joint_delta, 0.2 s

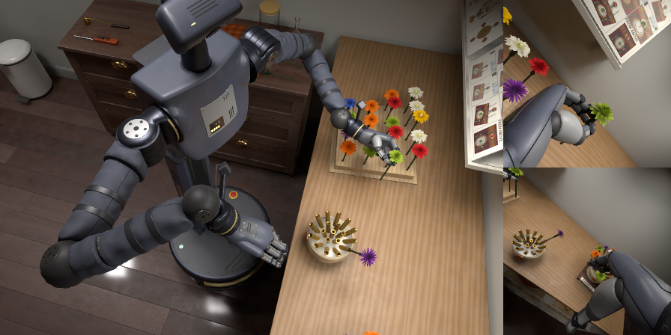R joints 91 70 -66 128 -93 77 -150, 442 -220 1240, 0 -1 -100, 87 49 0, 96, tips 15 -12 123, 21 106 124, 4 106 125, -13 107 122, -28 104 102. L joints -11 59 -18 114 136 30 16, 542 336 1052, 80 -59 -4, -58 -79 19, 4, tips 14 -36 124, 23 -55 125, 6 -55 125, -10 -43 56, -22 -42 51. Torso joints 818. Base. Camera 650 -461 2076, -36 40 -84, 75 66 -1

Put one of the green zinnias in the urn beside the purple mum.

R500500500499500500499500t500500500 L634485401425561362482496t502491497i499505498m500504498r500500500l501501501 B500500500
